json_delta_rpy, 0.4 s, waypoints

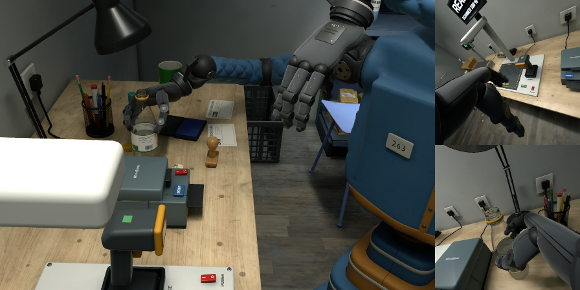R 531 -532 122, 69 43 -58, 53 -85 0, 54, tips 17 10 123, 27 80 124, 6 82 124, -15 79 121. L 518 -87 347, 0 0 -100, -100 0 0, 96, tips 17 13 122, 29 -106 123, 6 -107 125, -18 -107 121. Camera 1076 268 673, -60 -60 -53, -72 70 2

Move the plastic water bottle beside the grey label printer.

{"right": {"position": {"x": -15.8, "y": 31.1, "z": 46.4}, "rotation": {"roll": 0.0, "pitch": -0.1, "yaw": 7.7}, "grip": 0.39, "thumb": {"thumb_x": 3.6, "thumb_y": 35.7, "thumb_z": -7.0}, "index": {"index_x": -2.0, "index_y": -20.2, "index_z": -3.0}, "middle": {"middle_x": 0.0, "middle_y": -12.9, "middle_z": -2.0}, "ring": {"ring_x": 0.1, "ring_y": -5.7, "ring_z": -1.1}}, "left": {"position": {"x": -0.3, "y": 0.0, "z": 0.4}, "rotation": {"roll": -0.1, "pitch": -0.1, "yaw": 0.0}}}
